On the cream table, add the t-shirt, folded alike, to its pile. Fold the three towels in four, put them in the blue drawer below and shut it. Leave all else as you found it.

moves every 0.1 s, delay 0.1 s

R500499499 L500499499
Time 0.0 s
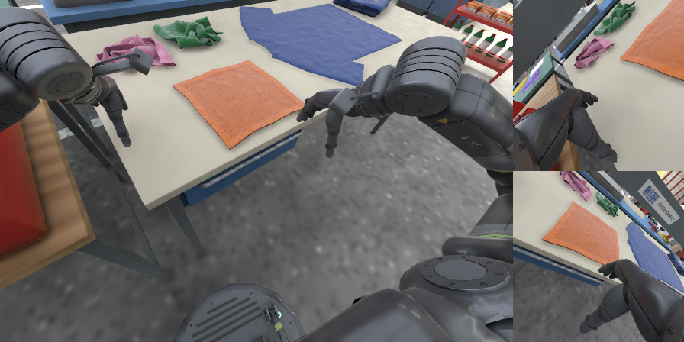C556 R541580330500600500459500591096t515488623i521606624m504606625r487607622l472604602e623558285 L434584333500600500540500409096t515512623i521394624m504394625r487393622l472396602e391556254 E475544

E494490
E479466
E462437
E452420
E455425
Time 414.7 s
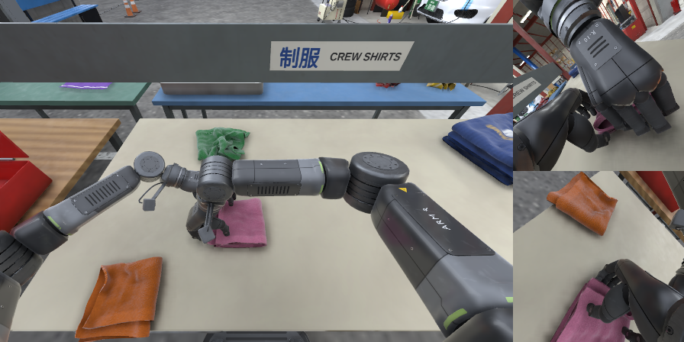C549 R471630307534594499406534500043t515518624i521576625m504576625r488576622l472579609e555576308 L472630331535594499406535500043t515482624i521424625m504424625r488424621l472422609e386590274 E500545

R489498499500500503500 L488497500501500504500
R489496500500500504500 L488495500500500504500
R489495499500500504500 L489494499500500505500
R490492499500500505500 L489492499500500505500
R492490499500500505500 L490491499500500505500
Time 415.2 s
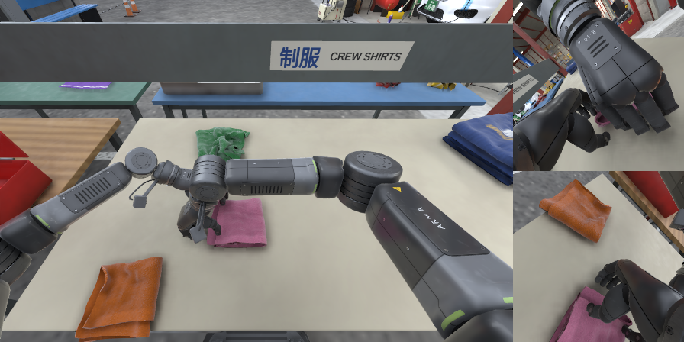C549 R465629307529596500404529500043t515518624i521576625m504576625r488576622l472579609e552575308 L466629331528596500404528500043t515482624i521424625m504424625r488424621l472422609e383586273 E500545

R496489500500500505500 L492489499500500505500
R499489499500500505500 L495488499500500505500
R501487499500500505500 L496487500500500505500
R502486499500500504500 L496486500500500504500
R502484499500500504500 L497484500500500504500
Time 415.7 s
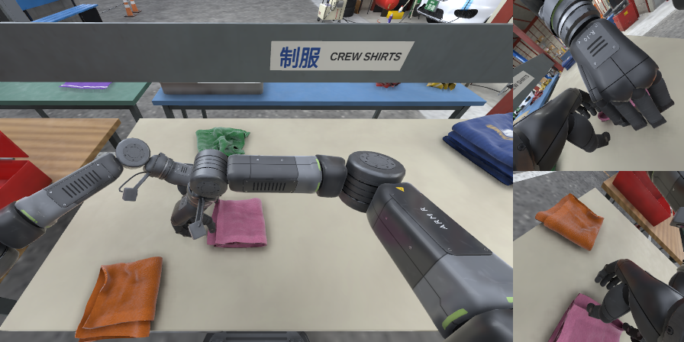C549 R463624307521598500402521500043t515518624i521576625m504576625r488576622l472579609e554575308 L462624331521598500402521500043t515482624i521424625m504424625r488424621l472422609e382583274 E500545

R502484499500501504500 L498484500500501504500e499488506
R501486499500500504500 L500486501500501504500
R501489499500500503500 L500489500500500503500
R501493499 L501493500
hold
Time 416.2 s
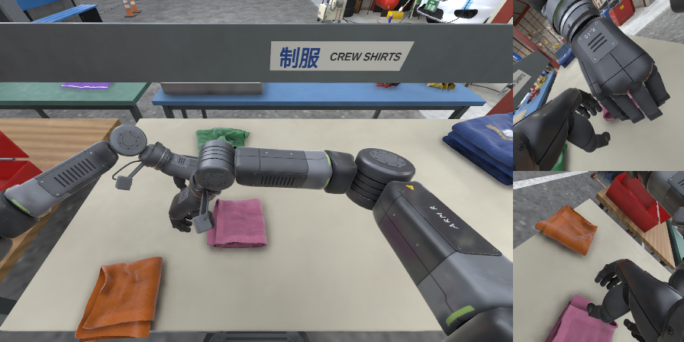C549 R463617307514599500401514501043t515518624i521576625m504576625r488576622l472579609e558573308 L460617332514599500401514501043t515482624i521424625m504424625r488424621l472422609e381578277 E500545

R501499499
hold
hold
R512496502500503501500 L499497500500497501500
R525492505501507502500 L497494502500495502500
R539488509501512503500 L494490505499492503500
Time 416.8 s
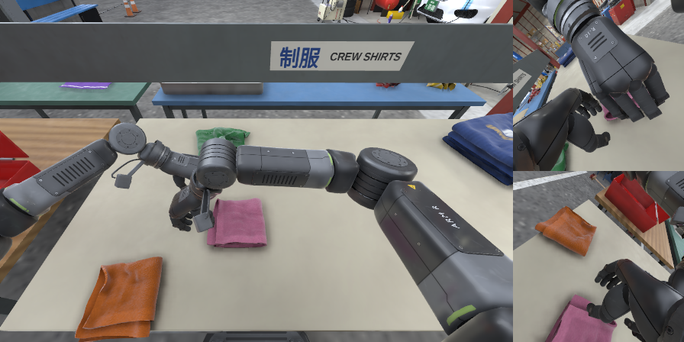C549 R466616308513599499401513504043t515518624i521576625m504576625r488576622l472579609e563573308 L460616333513599500401513498043t515482624i521424625m504424625r488424621l472422609e381577276 E500545

R548485513501515503500 L493488506499489503500
R550485518501517503500e552493489 L492488507499488504500
R547487521501517504500e548493487 L491489507500488504500
R541489523501517504500 L491490507500488504500
R536491524501517503500 L491491508499488504500
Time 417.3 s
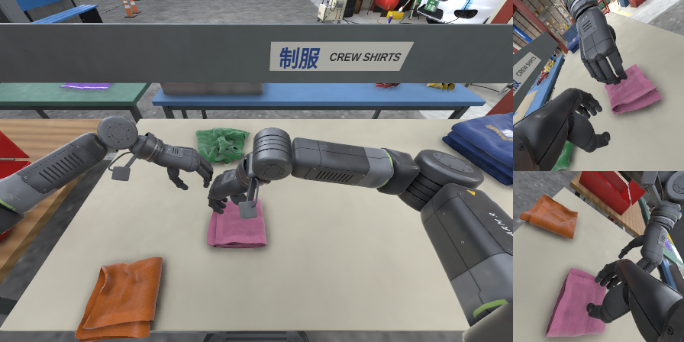C549 R488610316506600499405506531043t515518624i521576625m504576625r488576622l472579609e588571302 L455611337507600501402507479043t515482624i521424625m504424625r488424621l472422609e378573275 E500545

R529491526501517503500 L492491508499488504500
R522494527501516503500 L493493508499488504500
R513497529501516503500 L493495508500488503500
R506499530501517502500 L493496508500488502500
R501500533501517501500 L492497508500488501500
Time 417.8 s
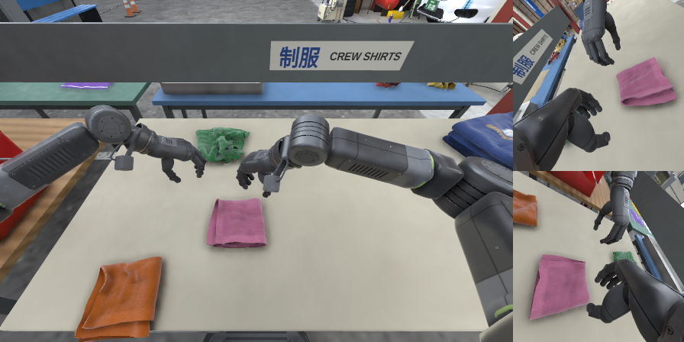C549 R500607331500600499419501558043t515518624i521576625m504576625r488576622l472579609e595571298 L450608341501600500409501458043t515482624i521424625m504424625r488424621l472422609e377571275 E500545

R500500537501517500500 L492497508500488501500
R500501541501517500500 L493497508500488501500
R499502544501516500500e480496510 L494497508500488500500
R498504547500516500500 L494498508500488500500
R497505550500517500500 L494498509500488500500
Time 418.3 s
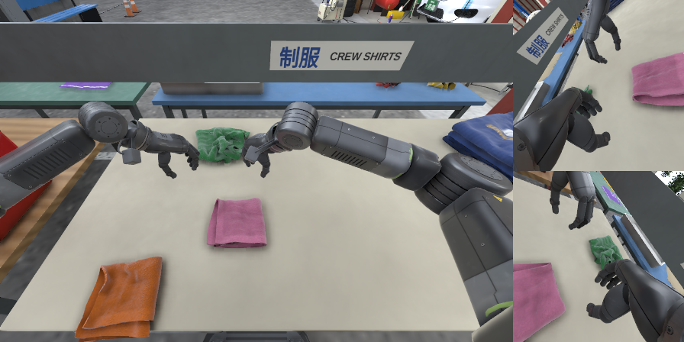C549 R500608349500600500437500578043t515518624i521576625m504576625r488576622l472579609e588571302 L447607345500600500419500441043t515482624i521424625m504424625r488424621l472422609e377570274 E500545

R496508552501517500500 L494498509500488500500
R494508553501517500500 L495497509501489500500
R495507545501514500500 L496498507501491500500
R496505532501510500500 L497498504500493500500
R498503517 L499499501
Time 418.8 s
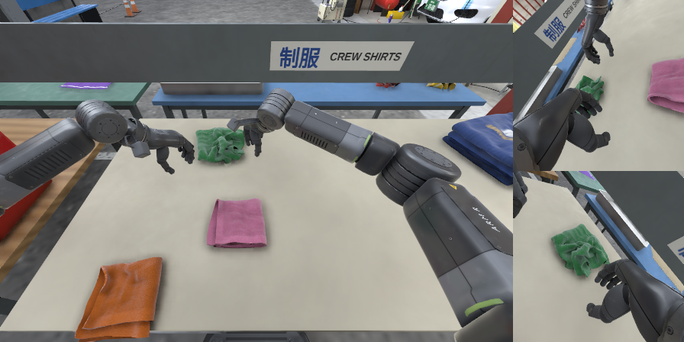C549 R497613377500600499464501593043t515518624i521576625m504576625r488576622l472579609e569570308 L443607350501600500433500425043t515482624i521424625m504424625r488424621l472422609e377569274 E500545

hold
hold
R501499499501500500500
hold
hold
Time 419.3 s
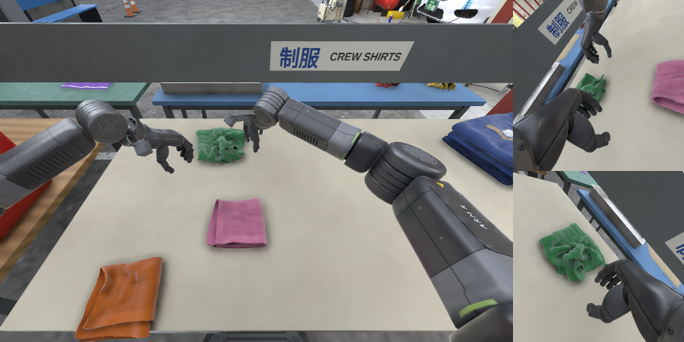C549 R497613380500600500466500594043t515518624i521576625m504576625r488576622l472579609e567570308 L443607351500600500435500424043t515482624i521424625m504424625r488424621l472422609e377569274 E500545

R499501501503502501500t500504500i500496500m500495500r500495500l500494500
R496504502506503502500
R493509504509505502500t500504500i500496500m500495500r500495500l500494500e497506499
R491512506511507503500t500504500i500496500m500496500r500497500
R489513506513508504500i500496500r500498500
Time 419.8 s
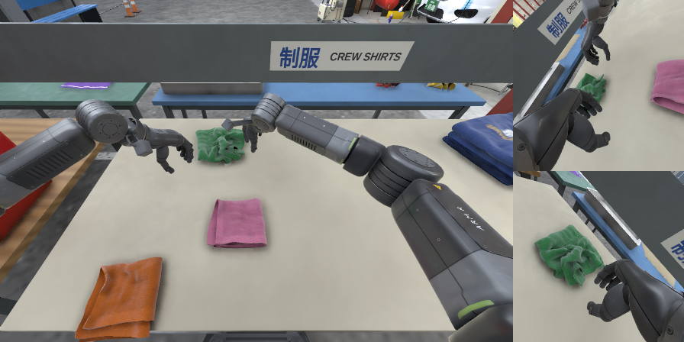C549 R494616382498600509472490595035t515522624i521572625m504571625r488571622l472572609e566573307 L443607351500600500435500424043t515482624i521424625m504424625r488424621l472422609e377569274 E500545

R489514505512507504500t500509498i500496499m500497499
R488514505511506503500t500501500i500499500m500499500
R490516506510506502500t500507499i500497500m500497500
R491517505509505502500t501517495i499491498m500495498
R493517504507505501500t500498501i500501501m500501500
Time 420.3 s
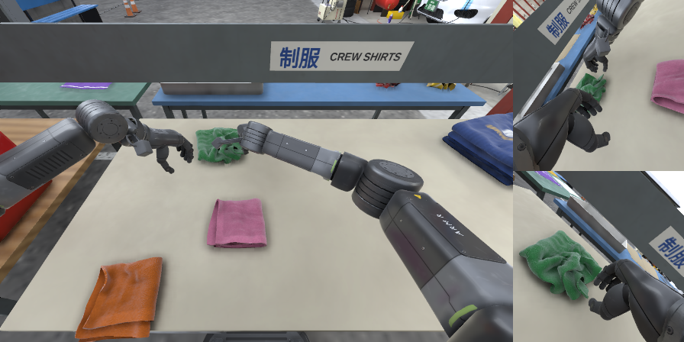C549 R488624387495596529484470594023t515529623i521567625m504567625r488570621l472572609e561582305 L443607351500600500435500424043t515482624i521424625m504424625r488424621l472422609e377569274 E500545

R496514503
R499511501t499488503
R501506500i500502500
hold
hold
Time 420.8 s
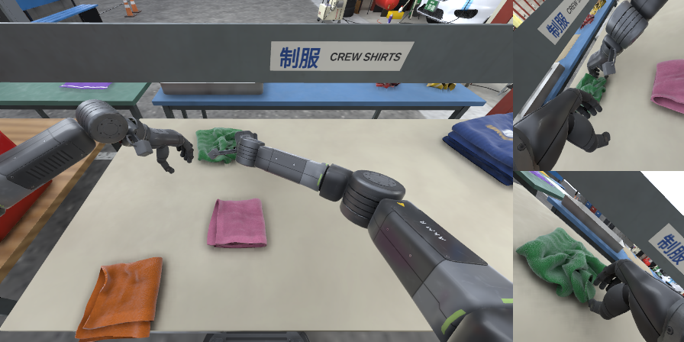C549 R487630388496594533487466593028t515525624i521569626m504569625r488570621l472572609e557585304 L443607351500600500435500424043t515482624i521424625m504424625r488424621l472422609e377569274 E500545

hold
Rt500497500i500502500m500503500r500502500l500502500
R502499498t500494500i500506500m500506500r500506500l500506500
R502499497
R502499496t500496500
Rl500501500
R501499497
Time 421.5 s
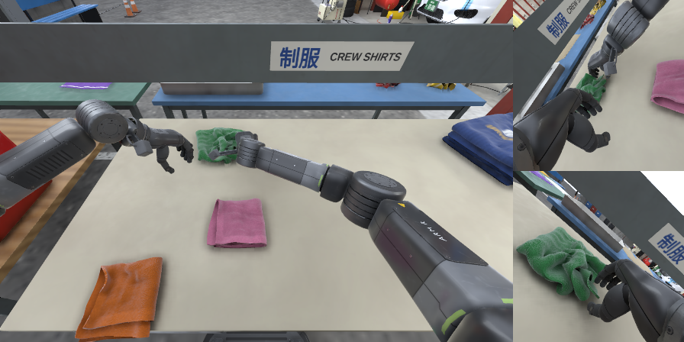C549 R487631388496594533487466593040t515519624i521575625m504574625r488575622l472577609e558585304 L443607351500600500435500424043t515482624i521424625m504424625r488424621l472422609e377569274 E500545

hold
hold
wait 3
Rt500505500i500495500m500495500r500495500l500494500
hold
Rt500505500i500495500m500495500r500495500l500495500
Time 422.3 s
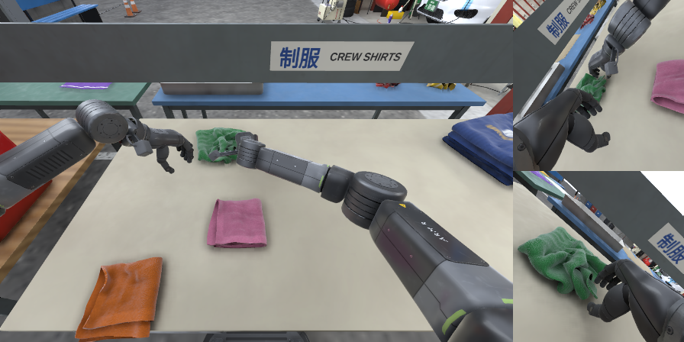C549 R487631387496594533487466593034t515522624i521571625m504571625r488572622l472573609e558585304 L443607351500600500435500424043t515482624i521424625m504424625r488424621l472422609e377569274 E500545

Rt500504500i500495500m500495500r500495500l500495500
Rt500504500i500495500m500495500r500495500l500495500
Rt500504500i500495500m500495500r500495500l500495500
Rt500504500i500495500m500495500r500495500l500495500
Rt500504500i500495500m500495500r500495500l500495500
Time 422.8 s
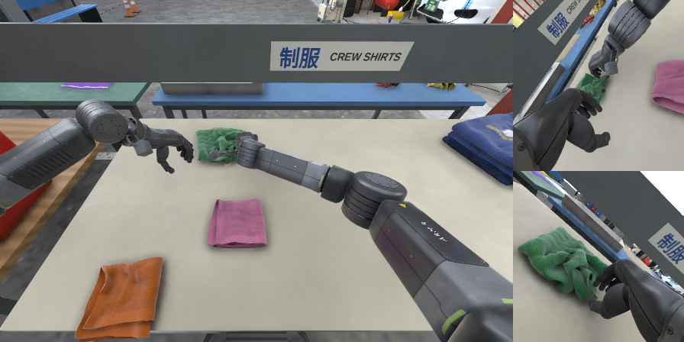C549 R487631387496594533487466593021t515528624i521564625m504564625r488565622l472566609e558585304 L443607351500600500435500424043t515482624i521424625m504424625r488424621l472422609e377569274 E500545

Rt500504500i500495500m500495500r500495500l500495500
Rt500504500i500494500m500495500r500495500l500495500
Rt500505500i500494500m500495500r500495500l500495500
Rt500505500i500494500m500495500r500495500l500495500
Rt500505500i500494500m500495500r500495500l500495500
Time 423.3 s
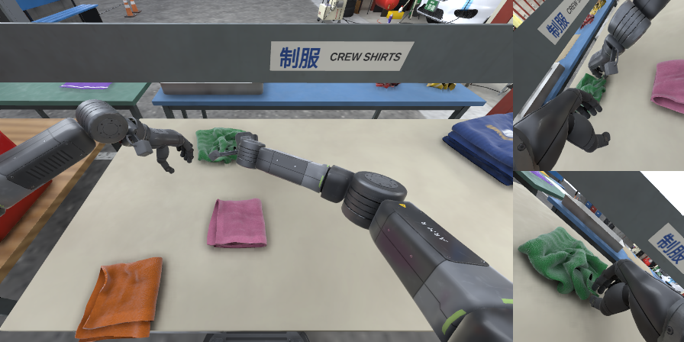C549 R487631387496594533487466593006t515535624i521556626m504556625r488557622l472558609e558585304 L443607351500600500435500424043t515482624i521424625m504424625r488424621l472422609e377569274 E500545

Rt500505500i500494500m500495500r500495500l500495500
Rt500505500i500493499m500495500r500495500l500495500
Rt500506500m500495500r500495500l500495500
Rt500505499i500494498m500494499r500495500l500495500
Rt502521492i498487495m500494496l500497500
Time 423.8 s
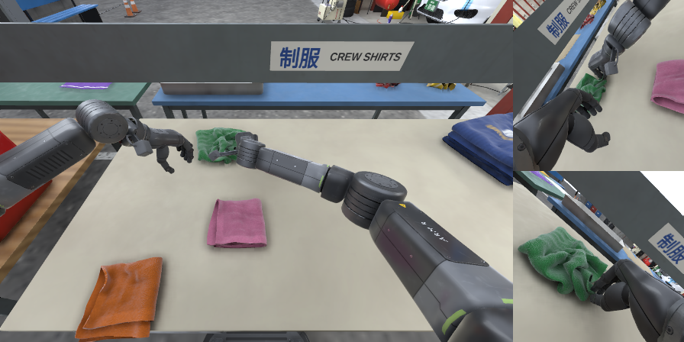C549 R487631387496594533487466593000t515536626i522552626m504551627r488549622l472550609e558585304 L443607351500600500435500424043t515482624i521424625m504424625r488424621l472422609e377569274 E500545

Rt504537482i497478490m501490494
Rt507548471i496472485m501487492
R500499500i497472485
hold
R500498500
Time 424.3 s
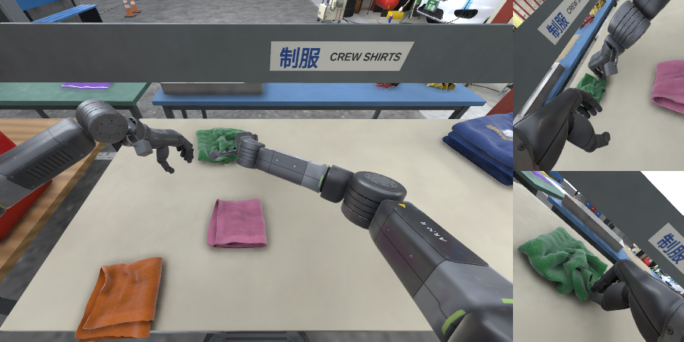C549 R487631387496594533487466593000t515539625i521551626m505549625r488547622l472549609e558585304 L443607351500600500435500424043t515482624i521424625m504424625r488424621l472422609e377569274 E500545

R500498501
hold
R500499501
hold
hold
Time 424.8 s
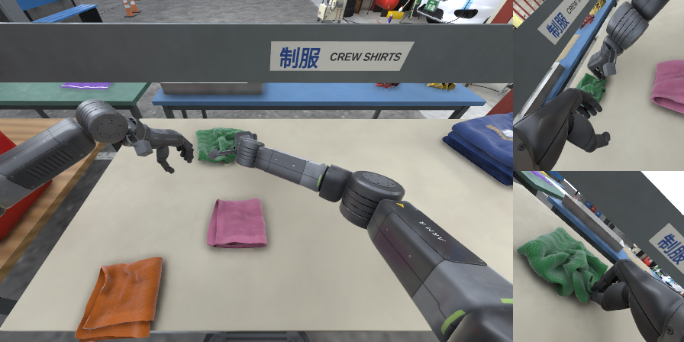C549 R486631388496594533487466593000t515539625i521551626m505549625r488547622l472549609e557585304 L443607351500600500435500424043t515482624i521424625m504424625r488424621l472422609e377569274 E500545

R500498500
R500498501
hold
R500499500
hold
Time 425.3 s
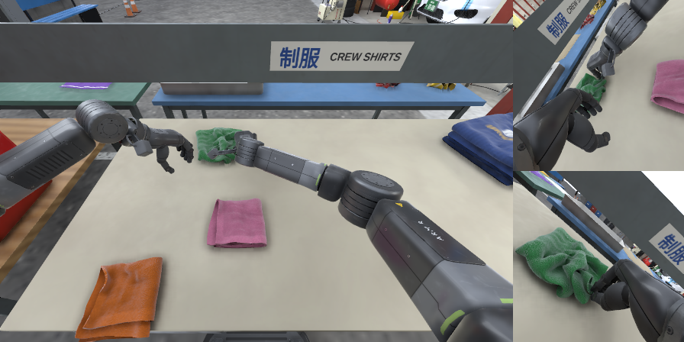C549 R486631389496594533487466593000t515539625i521551626m505549625r488547622l472549609e556585304 L443607351500600500435500424043t515482624i521424625m504424625r488424621l472422609e377569274 E500545

hold
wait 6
R503494499
R504490498499500500500e505492503
R507486496497500500500
R510484495496500500500
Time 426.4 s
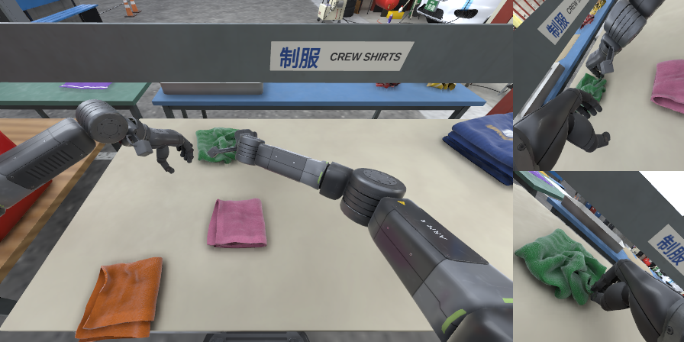C549 R487628388496595532487468594000t515539625i521551626m505549625r488547622l472549609e559583305 L443607351500600500435500424043t515482624i521424625m504424625r488424621l472422609e377569274 E500545

R512484494496499500500
R514485493495498499500
R515488491494498499500
R517490491495498499500
R515492492496498499500
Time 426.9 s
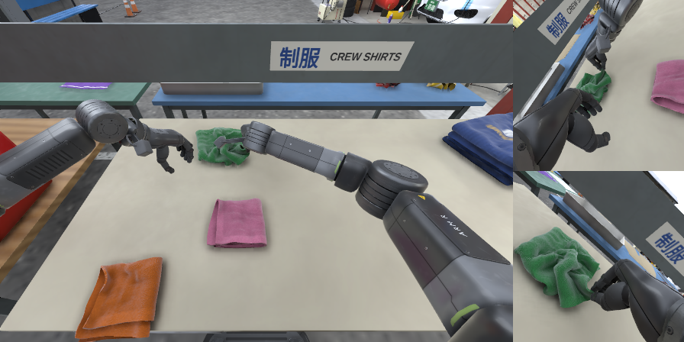C549 R494621384496597524485476596000t515539625i521551626m505549625r488547622l472549609e567579306 L443607351500600500435500424043t515482624i521424625m504424625r488424621l472422609e377569274 E500545

R512494494497499499500
R506497496498500500500
hold
hold
R501499499
hold
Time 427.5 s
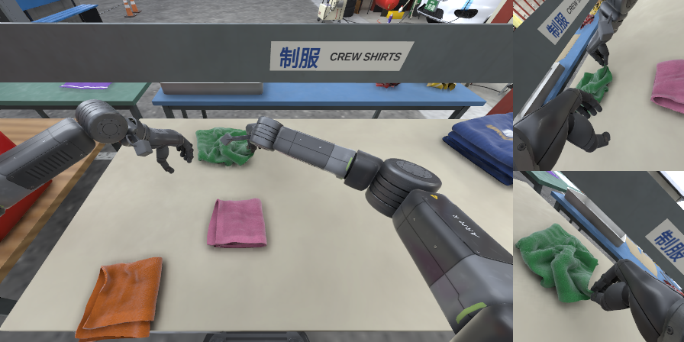C549 R497620383497598521484479596000t515539625i521551626m505549625r488547622l472549609e570578305 L443607351500600500435500424043t515482624i521424625m504424625r488424621l472422609e377569274 E500545

R504498497499499500500 L502498499
R510498494 L503498499500499501500
R517497491499499500500 L504498499
R523497487498498499500e525496495 L505497499
R528496484497497499500 L506497499501499500500
R529496483496497499500 L506497499
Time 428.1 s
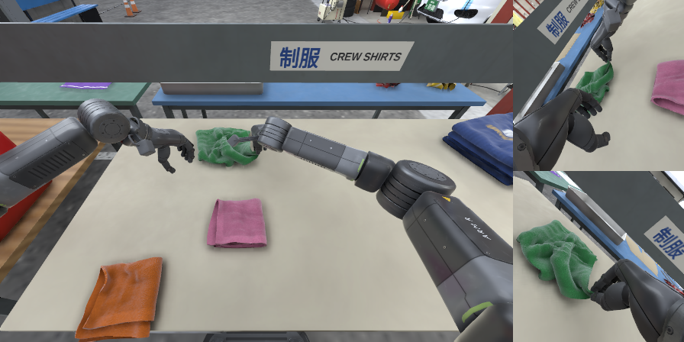C549 R504619378497598518481482596000t515539625i521551626m505549625r488547622l472549609e580577303 L444606351500600500436500423043t515482624i521424625m504424625r488424621l472422609e377569275 E500545

R529497483496497500500 L506497499500499500500
R528498484496497500500 L506497499
R529498484497497499500 L506497499500499500500
R529498484497498499500 L507498499500499500500
R529498484497498499500e527493487 L507498499500498500500
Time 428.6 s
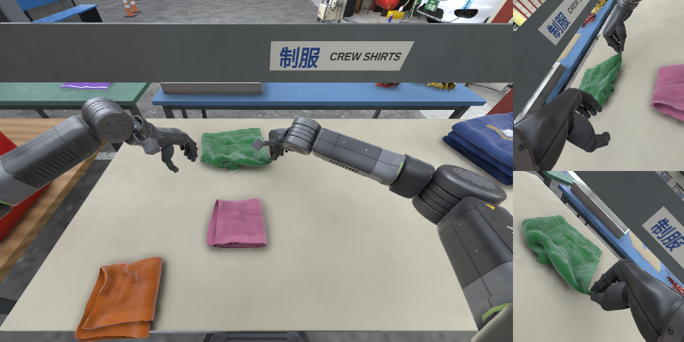C549 R518619370497599512476487596000t515539625i521551626m505549625r488547622l472549609e594576297 L447606351500600500437500422043t515482624i521424625m504424625r488424621l472422609e378570277 E500545

R529499485497498500500 L508498500500498500500e502497504
R529499485498498500500 L507497500500497500500
R529499484498498499500 L507497500
R529499484498498499500 L507498499500497500500
R529499485498498499500 L508498500501497500500
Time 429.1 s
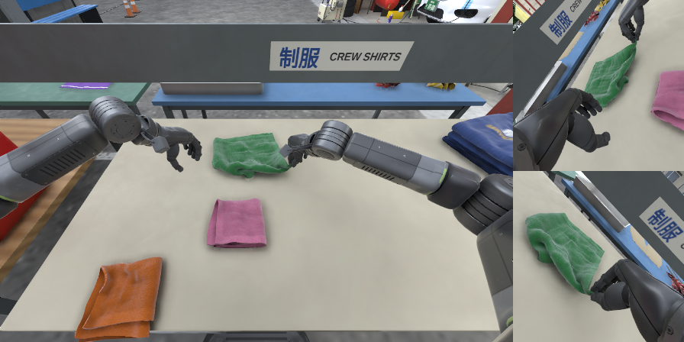C549 R533619362498600508473492596000t515539625i521551626m505549625r488547622l472549609e608573288 L450605351500600500440500420043t515482624i521424625m504424625r488424621l472422609e380569279 E500545

R529500485497498499500 L508498500501498500500
R529500485 L509498501500498500500
R529500486498499500500 L508498501500497500500
R529501485498498500500 L508498501500497500500
R529500485498498499500 L509498500500498500500
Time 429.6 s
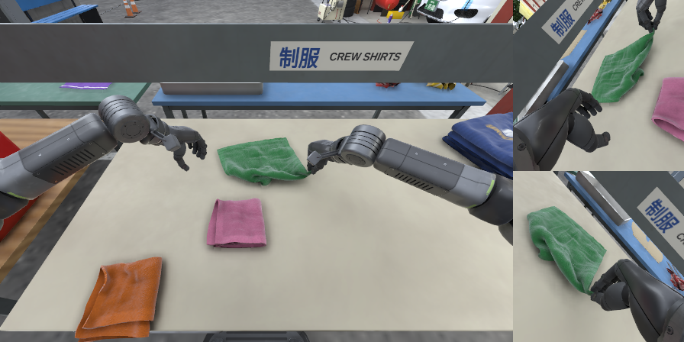C549 R548619355499600505470495595000t515539625i522551626m505549625r488547622l472549609e618571277 L454605352500600500445500417043t515482624i521424625m504424625r488424621l472422609e382570282 E500545

R529500485498498499500 L509499501500498500500
R529501486498499499500 L508499502500497500500
R529502486497499499500e515489479 L509499502500497500500
R525501487498498500500 L508498501
R520500490 L506498500500498500500
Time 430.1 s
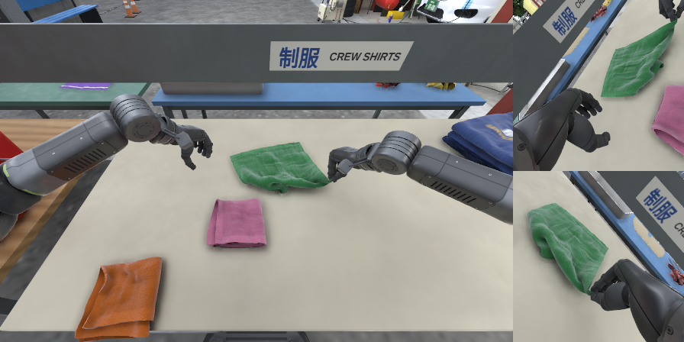C549 R563620347500600501467499595000t515539625i522551626m505549625r488547622l472549609e626566266 L459605353500600500448500414043t515482624i521424625m504424625r488424621l472422609e385570285 E500545

R513500494499499500500 L504499500
hold
R501499499
hold
hold
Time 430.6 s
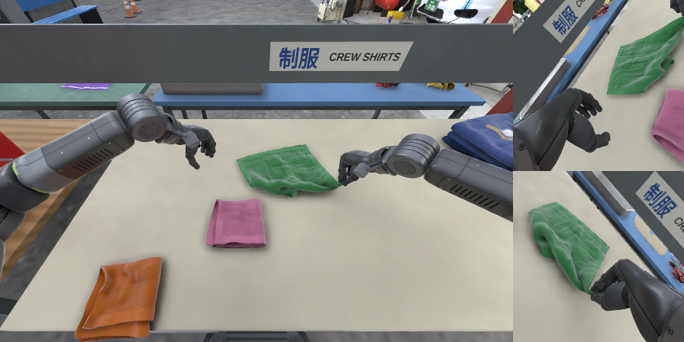C549 R568621345500600500466500594000t515539625i522551626m505549625r488547622l472549609e628565263 L460605354500600500449500414043t515482624i521424625m504424625r488424621l472422609e386571286 E500545

hold
hold
R499499499 L499499499
R498499499 L498499499
hold
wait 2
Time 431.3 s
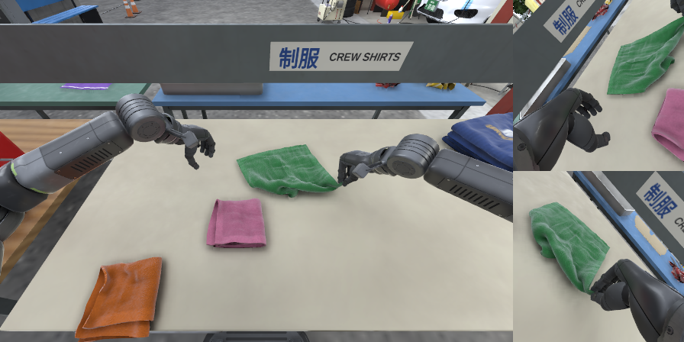C549 R567621345500600500466500594000t515539625i522551626m505549625r488547622l472549609e628566263 L460605353500600500449500414043t515482624i521424625m504424625r488424621l472422609e386571286 E500545

R500502499 L502500501500498500500
R501506498 L505501504501495500500
R502512497 L509503507500491500500
R503514496 L510504509500490500500
R503513497 L509504509500491501500
R501510497 L507502506501493501500
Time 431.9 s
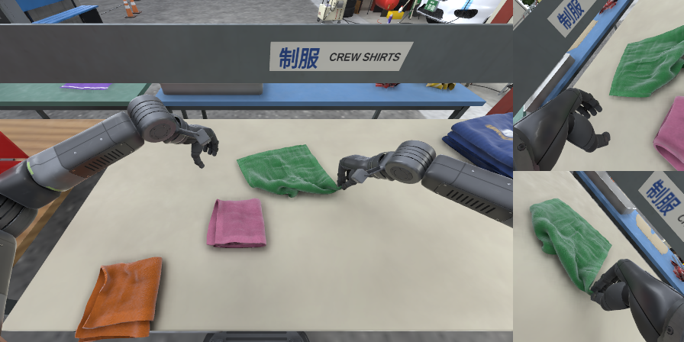C549 R568626344500600500466500594000t515539625i522551626m505549625r488547622l472549609e628567262 L464606357500600500460500408043t515482624i521424625m504424625r488424621l472422609e391572290 E500545

L504501502501496500500
L500499500
L499499499
R500499499
hold
